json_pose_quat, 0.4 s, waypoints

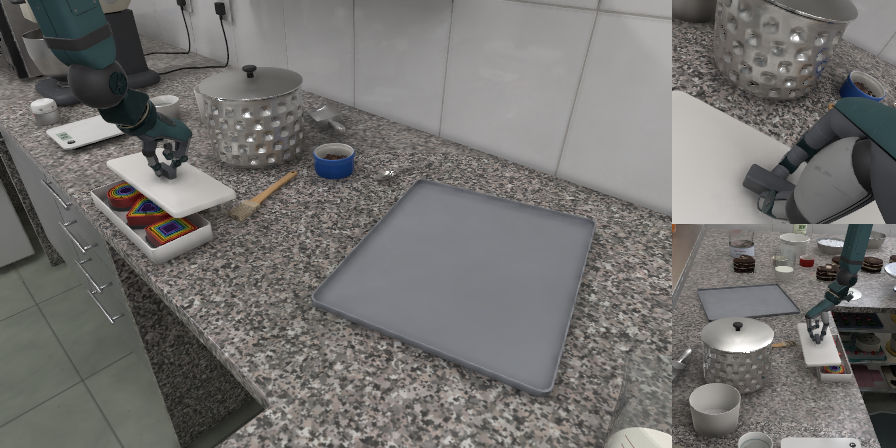R 462 331 95, -14 30 -94, 98 18 -9, 4, tips 15 33 124, 16 59 125, 7 45 62. Base. Camera 310 -519 498, 43 71 -56, 84 -53 -3
{"arm": {"position": [0.462, 0.331, 0.095], "rotation": [0.153, -0.636, -0.753, -0.068], "gripper": 0.004, "thumb": [0.015, 0.033, 0.124], "index": [0.016, 0.059, 0.125], "middle": [0.007, 0.045, 0.062]}, "base": [0.000, 0.000, 0.000]}

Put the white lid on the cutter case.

{"arm": {"position": [0.429, 0.324, 0.091], "rotation": [0.151, -0.636, -0.754, -0.067], "gripper": 0.000, "thumb": [0.017, 0.049, 0.119], "index": [0.018, 0.042, 0.119]}, "base": [-0.001, 0.000, 0.000]}
